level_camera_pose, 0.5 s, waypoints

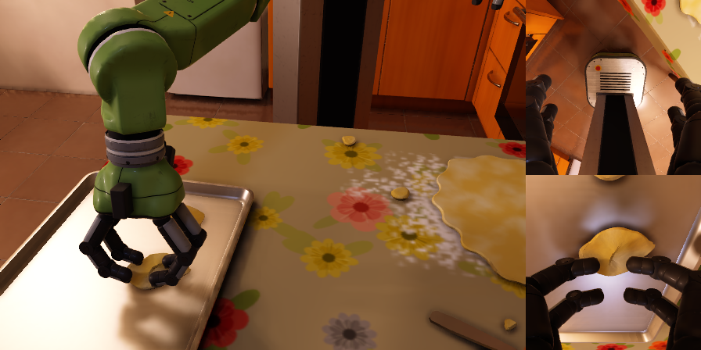R -141 411 387, -3 98 -20, 99 0 -16, 24, tips 18 -20 130, 18 20 130, -18 18 130, -18 -18 130. L 432 207 848, 0 100 0, -82 0 -57, 126, tips 18 74 147, 18 -74 147, -18 -74 147, -18 74 147. Camera 428, -1 57 82, 100 1 0
R465603347497598480599500484024t500500500i500500500m500500500r500500500 L608552462500600500418500443126t500500500i500500500m500500500r500500500

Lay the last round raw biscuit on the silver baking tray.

R465591350497598480599500484063t500479513i500522515m500524515r500478515
